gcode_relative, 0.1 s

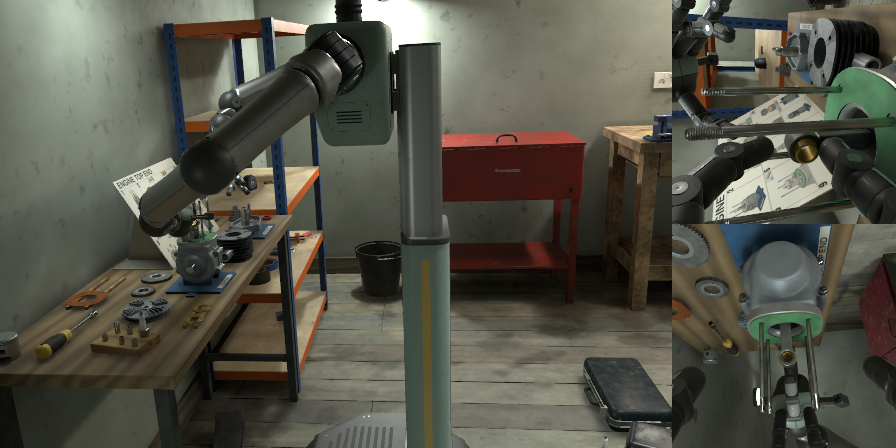R 488 -129 228, 0 71 -70, -100 0 0, 100, tips 0 -60 145, 23 102 129, 0 58 147, -23 103 129. L 487 22 192, 2 -97 -24, 1 24 -97, 28, tips 0 32 148, 23 -105 127, 0 -14 146, -23 -104 128. Base. Camera -113 1534 596, 14 -95 -27, -99 -13 -5

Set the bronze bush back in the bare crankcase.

T1 G91 G1 X0.0 Y0.0 Z0.0 A0.0 B0.0 C0.0 S100.1
T2 G91 G1 X0.3 Y1.1 Z-0.3 A0.0 B0.0 C0.0 S27.2
